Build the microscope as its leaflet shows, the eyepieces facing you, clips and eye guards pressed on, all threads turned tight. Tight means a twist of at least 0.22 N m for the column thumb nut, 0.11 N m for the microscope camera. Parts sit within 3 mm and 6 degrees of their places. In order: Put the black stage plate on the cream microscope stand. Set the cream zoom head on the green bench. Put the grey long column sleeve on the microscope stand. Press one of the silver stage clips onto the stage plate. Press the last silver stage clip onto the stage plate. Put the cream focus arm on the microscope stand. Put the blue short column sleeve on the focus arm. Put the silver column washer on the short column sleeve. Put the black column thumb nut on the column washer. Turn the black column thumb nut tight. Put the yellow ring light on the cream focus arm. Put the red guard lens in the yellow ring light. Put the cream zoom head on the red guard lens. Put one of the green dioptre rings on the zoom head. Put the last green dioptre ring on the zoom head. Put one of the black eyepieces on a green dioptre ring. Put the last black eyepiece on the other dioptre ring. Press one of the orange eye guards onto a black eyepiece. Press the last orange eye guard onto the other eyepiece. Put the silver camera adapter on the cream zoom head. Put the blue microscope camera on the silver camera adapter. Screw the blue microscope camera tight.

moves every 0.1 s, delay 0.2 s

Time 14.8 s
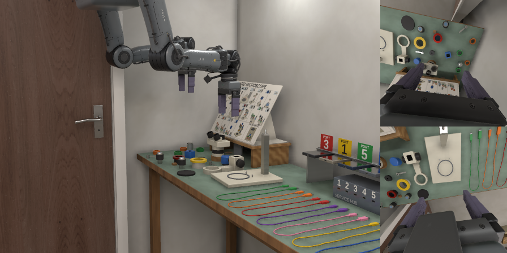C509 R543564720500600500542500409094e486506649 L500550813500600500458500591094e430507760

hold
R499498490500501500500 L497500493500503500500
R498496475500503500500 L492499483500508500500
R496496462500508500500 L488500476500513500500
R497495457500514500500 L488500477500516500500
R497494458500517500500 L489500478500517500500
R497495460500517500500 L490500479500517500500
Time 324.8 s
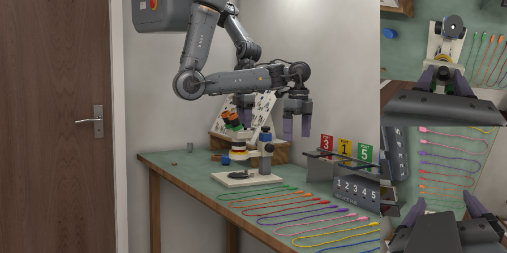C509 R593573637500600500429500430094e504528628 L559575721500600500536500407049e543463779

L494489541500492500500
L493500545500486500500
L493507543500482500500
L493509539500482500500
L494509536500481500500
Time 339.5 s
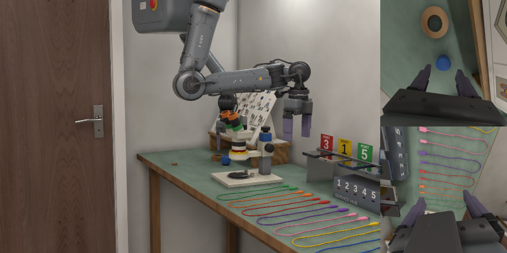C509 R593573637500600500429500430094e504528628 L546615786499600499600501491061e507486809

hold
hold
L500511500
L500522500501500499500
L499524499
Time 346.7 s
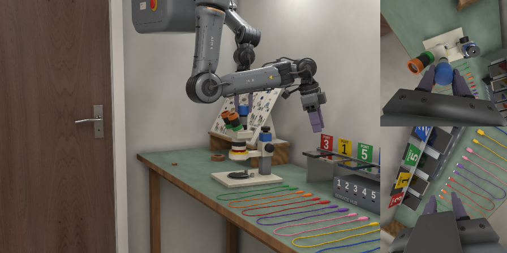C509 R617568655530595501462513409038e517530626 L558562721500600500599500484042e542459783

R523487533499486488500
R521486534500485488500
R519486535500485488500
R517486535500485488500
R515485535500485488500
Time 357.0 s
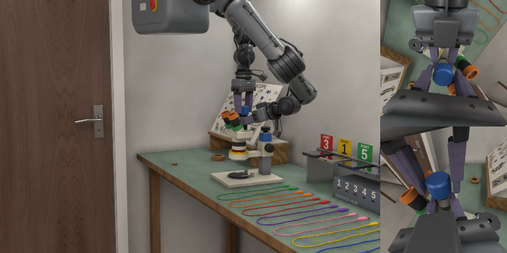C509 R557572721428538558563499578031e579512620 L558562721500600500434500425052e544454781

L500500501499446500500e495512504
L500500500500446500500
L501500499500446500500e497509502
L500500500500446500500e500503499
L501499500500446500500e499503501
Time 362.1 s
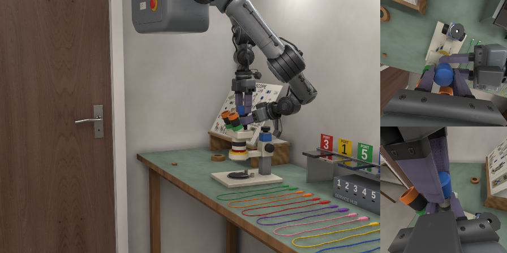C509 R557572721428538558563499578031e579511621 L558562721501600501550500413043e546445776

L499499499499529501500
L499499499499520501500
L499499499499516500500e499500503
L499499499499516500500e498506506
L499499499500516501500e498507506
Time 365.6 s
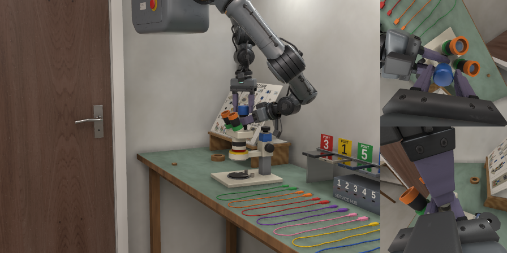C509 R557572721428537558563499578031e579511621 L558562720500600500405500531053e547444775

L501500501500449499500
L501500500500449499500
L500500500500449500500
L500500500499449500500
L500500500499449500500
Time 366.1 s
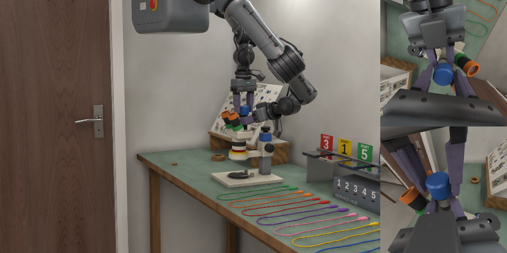C509 R557572721428537558563499578031e579511621 L558562721501600500421501438053e544454781

L500500500500449500500
L501500500500449500500e496512503
L500500500500449500500
L500500500500449500500e500502499
L500500500500449500500e501499499
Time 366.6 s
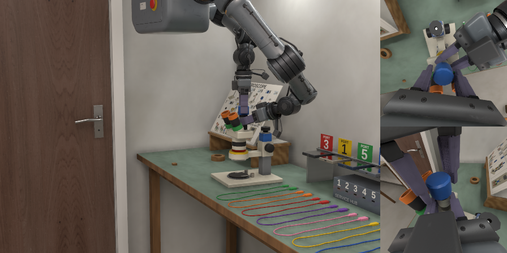C509 R557572721428537558563499578031e579511621 L558562721501600500508500400053e541462785

L501500500500449500500e500499501
L500500500499448500500e500499500
L500500500500448500500e500501500
L500500500500449500500e501499499
L501500500500449500500
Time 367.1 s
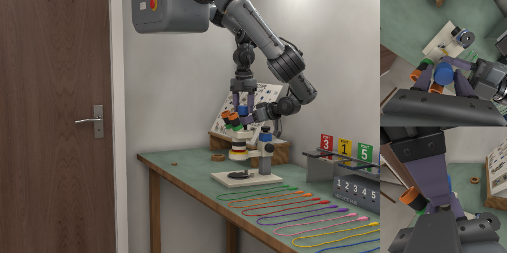C509 R557572721428537558563499578031e579511621 L558562721501600500587500451053e541463785

L501500500500449500500e500498501
L500500500499449500500e500498500
L500499500500449500500e501498499
L500500500500448500500e500500501
L500500500500448500500
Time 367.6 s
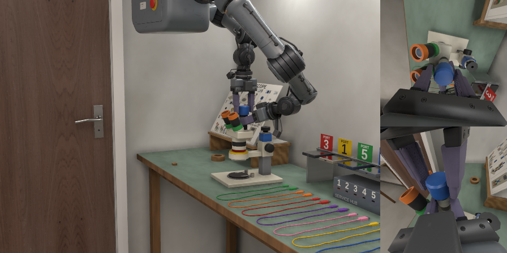C509 R557572721428537558563499578031e579511621 L558562721501600500589499545053e540463785

L500500500499449500500e499500502
L500500500499449500500e500499500
L501500501500452500500
L500501500500471500500
L500500500500490500500
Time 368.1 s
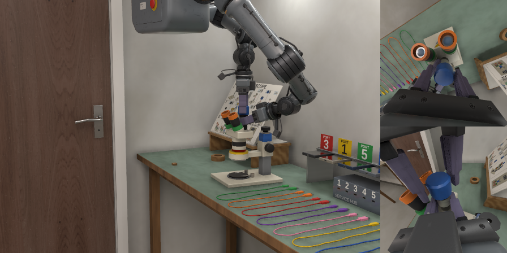C509 R557572721428537558563499578031e579511621 L558562720501600500512500599053e540464785

hold
hold
L500500500500501500460
L500500500500500500460
L500500500500500500460
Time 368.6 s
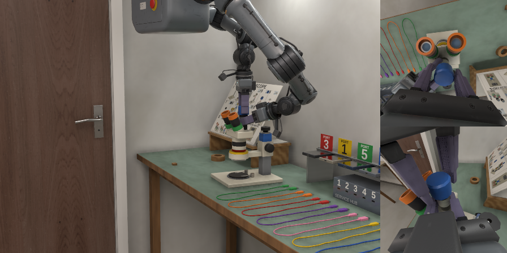C509 R557572721428537559563499578031e579511621 L558562720501600500495500600053e539466785

hold
hold
L500500499500500500460
L500500499500504500490
L500500500500522500490e503491499
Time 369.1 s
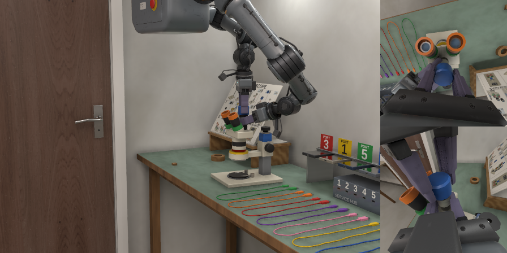C509 R557572721428537558563499578031e579511621 L558562721501600501495499600043e539466786

L500500500500542500490
L500500499500551500500
L500500499500552500500e506483495
L500500499500552500500
L500500499500550500500
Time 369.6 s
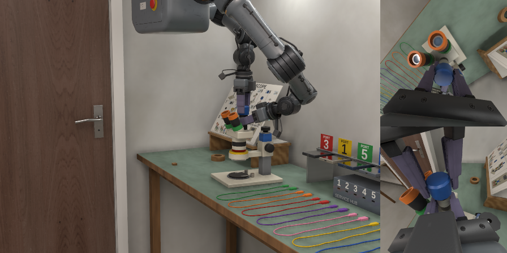C509 R557572721428538558563499578031e579511621 L558562721500600500555499583043e541462784

L500500499500537500500
L500500499500524499500
L500500499500519499500
L500500499500517499500e502494497
L500500499499517499500
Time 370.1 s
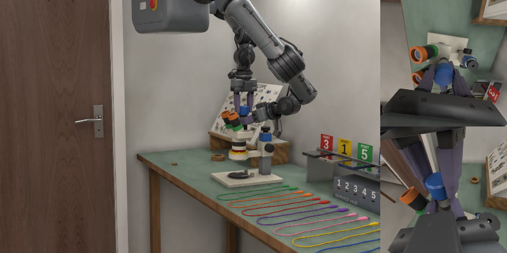C509 R557572721428538558563499578031e579511621 L558562721500600501596500527043e543455782

L500500499499520499500
L500500499500532500500e504488493
L500500499500545500500
L500500499500551499500
L500500499500552499500e505484488
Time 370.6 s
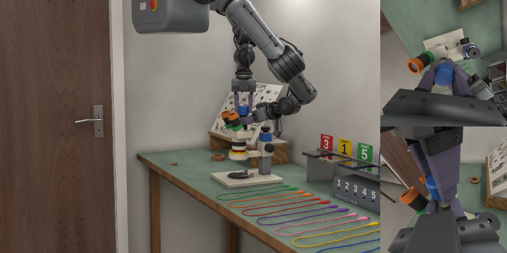C509 R557572721428537558563499578031e579511621 L558562721500600501598500478043e545451780

L500500498500552500500
L500500499499552500500e501494497
L499500499499552500500
L499500499499550500500e500499500
Re500501500 L499500498499538500500e499503503
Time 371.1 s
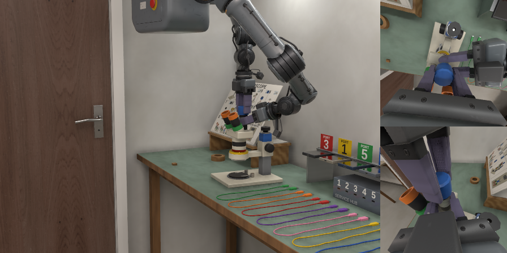C509 R557572721428538558563499578031e579511621 L558562721500600501535501406043e547444775

L499500499499524500500
L499500498499518500500
L499500498499517500500e499503503
L499500499499517501500e498508506
L499500499499520501500
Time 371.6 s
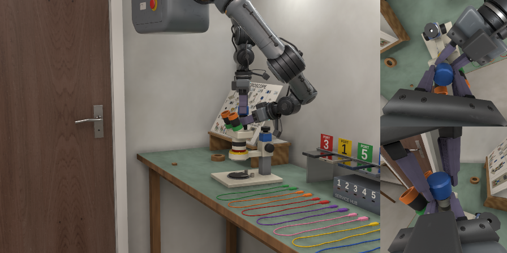C509 R557572721428538558563499578031e579511621 L558562721501600501478501402043e547442774

L499500499499532501500e500500500
L499500499500541501500e500501500
L499500499499529500500
hold
hold
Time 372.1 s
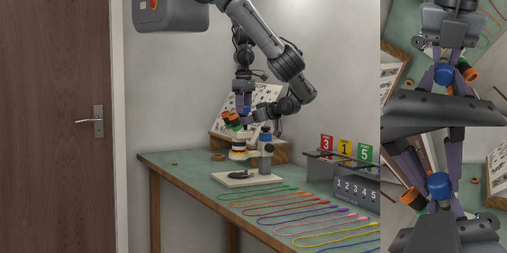C509 R557572721428537558563499578031e579511621 L558562721501600501430502428043e547443774

L499500499500500501500
hold
hold
L499500499499517501500e499501503
L499500499499535501500e499502503
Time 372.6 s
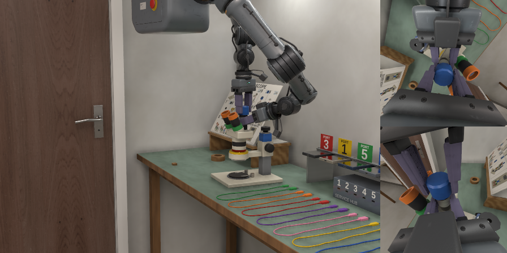C509 R557572721428538558563499578031e579511621 L558562721501600501427502432043e547443774

L499500499500542501500e500501501
L499500499500542501500e499504503
L499500499500542501500
L499500499499542501500e500499500
L499500499499543501500e500499500
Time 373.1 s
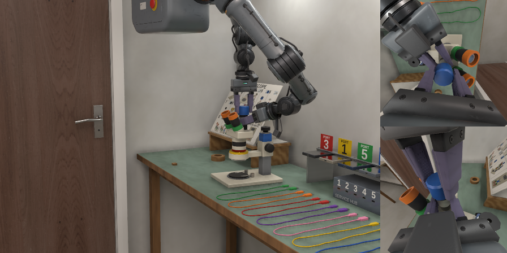C509 R557572721428537558563499578031e579511621 L558562721501600501400501491043e547444775

L499500499500539501500e500500500
L499500499500524500500
hold
hold
L499500499499500501500
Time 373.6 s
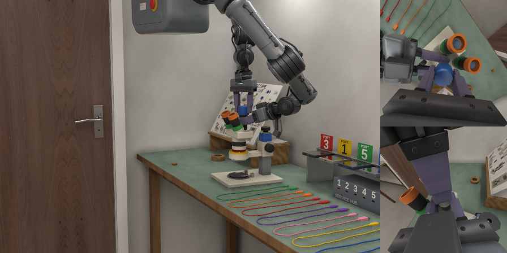C509 R557572721428537558563499578031e579512621 L558562721501600501414501551043e547443774

hold
hold
L499500499500500501510
hold
hold
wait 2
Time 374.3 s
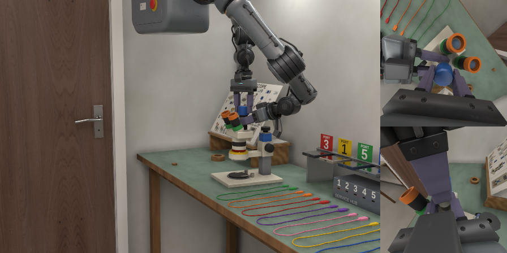C509 R557572721428537559563499578031e579512621 L558562721501600501415500552043e547442774

hold
L501500501500495500500
L500500501500477500500
L500500500500457500500
L500500500499448500500
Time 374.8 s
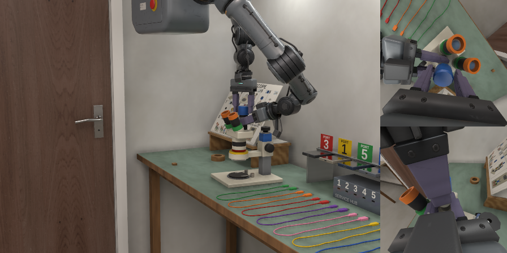C509 R557572721428537558563499578031e579512621 L558563720500600500413500549053e547443774

L501500501499447500500
L501500501500447500500
L501500499500447500500
L500500500500447500500
L500500500500447500500
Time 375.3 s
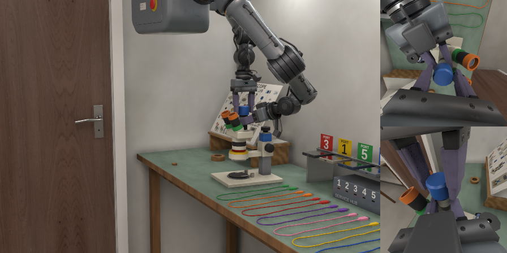C509 R557572721428537559563499578031e579512621 L558562721500600500408500460053e544452780

L500500500500447500500
L500500500500447500500
L500500500500447500500e496511503
L500500500500447500500
L500500500500447500500e499502501
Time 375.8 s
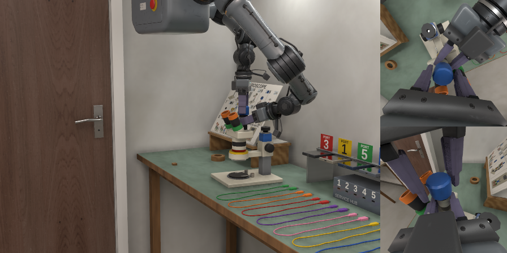C509 R557572721428537559563499578031e579512621 L558562721500600500486500401053e541462785

L500501500500447500500
L501500500500447500500e502496498
L500500500500446500500
L501499501500447500500e500500500
L500500500500447500500e500499501
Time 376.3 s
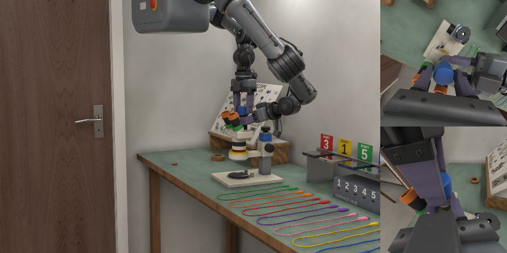C509 R557572721428537559563499578031e579511621 L558563720500600500577500436053e540463785

L500500500500447500500e500501500
L500500500500447500500e501499499
L500500500500447500500e500499501
L500500500499447500500e501496499
L500500500499446500500
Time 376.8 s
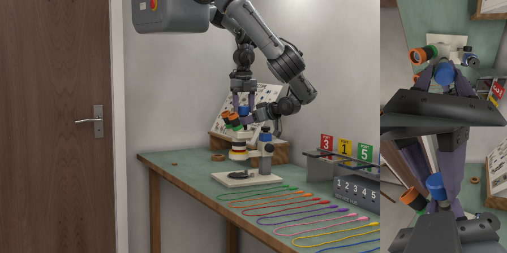C509 R557572721428537559563499578031e579511621 L558563721500600500595499532053e540464785

L501500500500446500500e499503501
L500500500500447500500e501500498
L500500500500451500500
L500500500500469500500
hold
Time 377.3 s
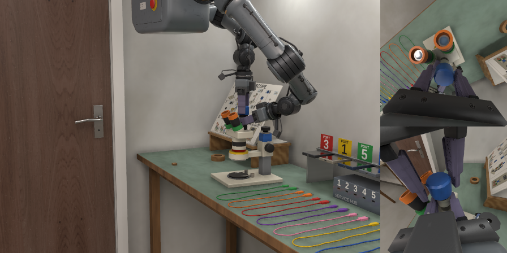C509 R557572721428537559563499578031e579511621 L558562721501600500522499598053e540464785

hold
hold
L500500500500500500460
L500500500500500500460
L500500500500500500460
hold
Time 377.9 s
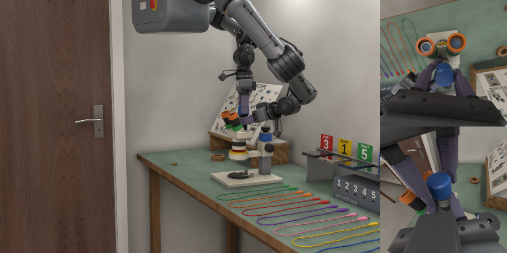C509 R557572721428537559563499578031e579511621 L558562720501600501495499600053e540466785

L500500499499500500460
L500500499499500500490
L500500499500504500490
L500500499500522500490e503491499
L500500499500542500500
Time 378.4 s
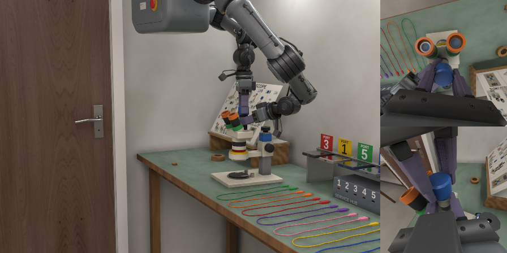C509 R557572721428538558563499578031e579511621 L558562721501600501496499600043e539466786

L500500499500551500500
L500500499500552500500e506485494
L500500499500552500500
L500500499500553500500
L500500499500553500500e506482492
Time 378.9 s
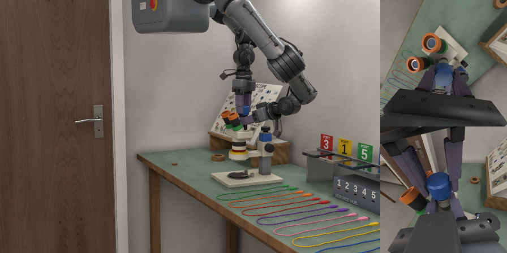C509 R557572721428538558563499578031e579511621 L558563721501600501570499571043e542460784

L500500499500552500500
L499500499500552500500
L499500499500550500500
L499500499500538500500e504487491
L499500499500524500500
